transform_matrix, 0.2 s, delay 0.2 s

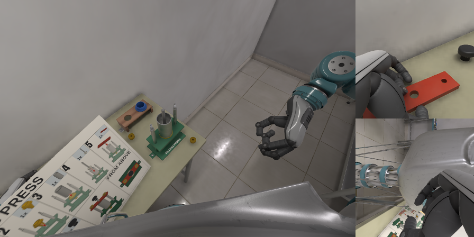R 255 -250 253, 19 63 -75, -94 34 5, 13, tips 17 27 106, 17 67 108, 6 43 74. L 323 444 2, 24 -55 -80, -92 -40 0, 30, tips 16 -16 107, 16 -78 107, 6 -44 75. Base. Camera 111 -13 623, 56 -10 -82, -18 -98 0
right matrix: -0.289 -0.939 0.186 0.255 -0.695 0.339 0.634 -0.250 -0.658 0.054 -0.751 0.253; gripper: 0.013; thumb: 0.017 0.027 0.106; index: 0.017 0.067 0.108; middle: 0.006 0.043 0.074
left matrix: 0.317 -0.918 0.240 0.323 -0.732 -0.397 -0.553 0.444 0.603 0.000 -0.798 0.002; gripper: 0.030; thumb: 0.016 -0.016 0.107; index: 0.016 -0.078 0.107; middle: 0.006 -0.044 0.075
base: 0.000 0.000 0.000

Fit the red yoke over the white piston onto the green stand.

right gripper: 0.014; thumb: 0.016 0.027 0.106
left matrix: 0.317 -0.918 0.239 0.322 -0.733 -0.397 -0.552 0.444 0.602 0.000 -0.799 0.001; gripper: 0.023; thumb: 0.017 -0.021 0.106; index: 0.017 -0.073 0.107; middle: 0.006 -0.044 0.074
